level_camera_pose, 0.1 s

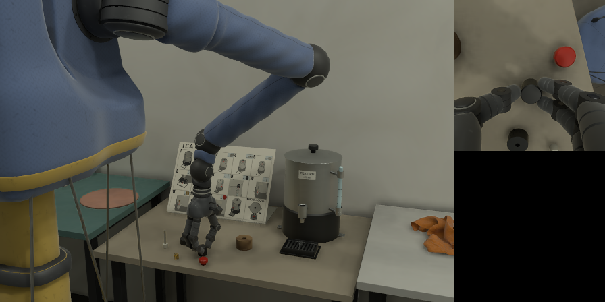R -88 743 1578, -1 100 0, -71 -1 -70, 24, tips 0 -24 177, 15 22 179, -15 23 178. Base. Camera 779, 0 26 97, 100 1 0
R478686644499600500429499430024t500500500i500500500m500500500 B500500500

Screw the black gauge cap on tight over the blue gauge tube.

R478686645500600500429500430007t500500499i500499499m500496500
